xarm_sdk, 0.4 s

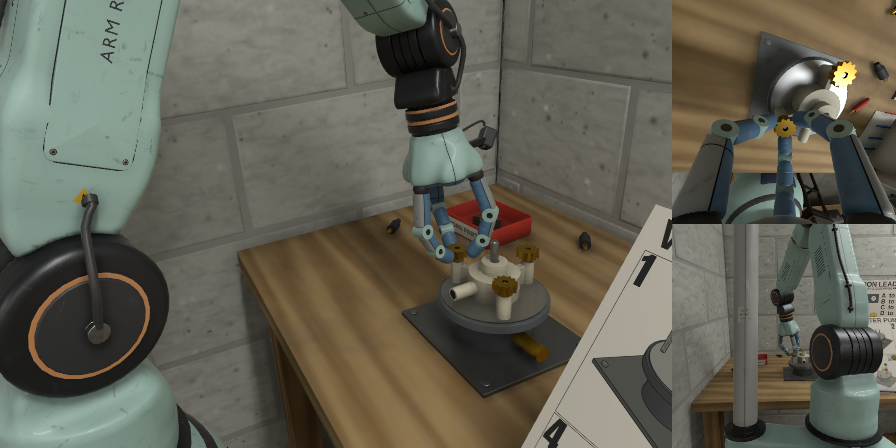R 361 161 109, 11 -15 -98, -8 -99 15, 21, tips 0 -18 146, 17 10 148, -15 10 146. Base. Camera 119 -375 421, 16 89 -42, 97 -21 -9
arm.set_servo_cartesian([360.5, 160.6, 108.5, 171.6, -7.1, -3.9])
arm.set_gripper_position(125)
arm.move_thumb(0.0, -17.6, 145.8)
arm.move_index(17.0, 9.8, 147.5)
arm.move_middle(-15.0, 10.2, 145.6)
base.move(0.0, 0.0, 0.0)

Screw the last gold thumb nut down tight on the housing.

arm.set_servo_cartesian([359.6, 161.6, 118.6, 168.6, 1.6, 44.4])
arm.set_gripper_position(178)
arm.move_thumb(0.0, -22.1, 145.5)
arm.move_index(21.7, 11.5, 146.8)
arm.move_middle(-18.5, 12.5, 145.5)
base.move(-0.2, -0.1, 0.0)
